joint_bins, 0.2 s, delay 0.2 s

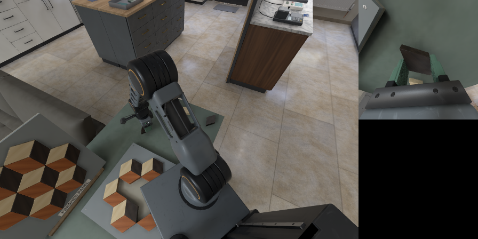R joints -6 40 111 0 29 97, 481 42 900, 0 0 -100, 100 -2 0, 51. Torso joints 583. Base. Camera 1 128 1600, 48 -31 -82, -54 -84 0

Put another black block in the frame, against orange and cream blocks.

108 119 145 127 122 119 130 128 128 128 128
